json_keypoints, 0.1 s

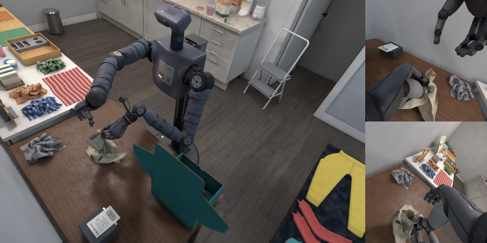R 621 16 301, 0 0 -100, 16 -99 0, 48, tips 15 15 124, 21 78 125, 4 78 125, -13 78 122, -28 80 109. L 561 18 182, 49 -65 -57, -80 -60 0, 0, tips 15 -39 125, 21 -53 126, 3 -52 126, -13 -47 122, -27 -48 109. Base. Camera 868 768 1057, -55 -44 -71, -70 71 11
{"right": {"points": [621.7, 16.1, 420.7, 615.8, 49.7, 300.7, 626.7, -17.5, 300.7], "thumb": [14.9, 14.9, 124.2], "index": [20.9, 78.1, 125.5], "middle": [3.8, 78.0, 125.4], "ring": [-12.7, 78.2, 121.6], "little": [-28.2, 80.1, 109.2]}, "left": {"points": [502.2, 96.1, 250.5, 553.5, 11.7, 181.6, 569.4, 23.8, 181.5], "thumb": [15.2, -39.0, 125.4], "index": [21.4, -52.5, 126.3], "middle": [3.3, -51.6, 126.1], "ring": [-12.6, -47.0, 121.7], "little": [-27.1, -48.4, 109.2]}, "base": [0.0, 0.0, 0.000]}

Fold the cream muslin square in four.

{"right": {"points": [621.5, 15.7, 421.0, 616.3, 49.1, 301.0, 627.7, -17.4, 301.0], "thumb": [14.9, 15.4, 124.3], "index": [21.0, 77.7, 125.5], "middle": [3.8, 78.3, 125.3], "ring": [-12.6, 77.5, 121.8], "little": [-28.0, 80.7, 109.0]}, "left": {"points": [502.2, 96.1, 250.6, 553.5, 11.7, 181.7, 569.4, 23.8, 181.7], "thumb": [17.4, -66.6, 113.7], "index": [19.5, -36.0, 119.4], "middle": [4.3, -43.7, 122.1], "ring": [-12.6, -46.9, 121.7], "little": [-27.5, -49.2, 109.2]}}
